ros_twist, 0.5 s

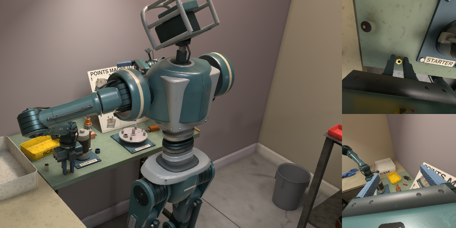R 527 -99 1145, 27 96 -7, 96 -27 6, 110. L 315 302 833, 0 0 -100, -2 -100 0, 22. Base. Camera -1000 973 1891, 65 -61 -46, -64 -76 11

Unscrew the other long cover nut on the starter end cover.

right_twist: {linear: {x: 0.000, y: 0.000, z: 0.000}, angular: {x: 0.00, y: 0.00, z: 0.00}}
right_gripper: {position: 0.110}
left_twist: {linear: {x: 0.026, y: -0.023, z: 0.156}, angular: {x: 0.00, y: 0.00, z: 0.01}}
left_gripper: {position: 0.022}
cmd_vel: {linear: {x: 0.000, y: 0.000}, angular: {z: 0.000}}
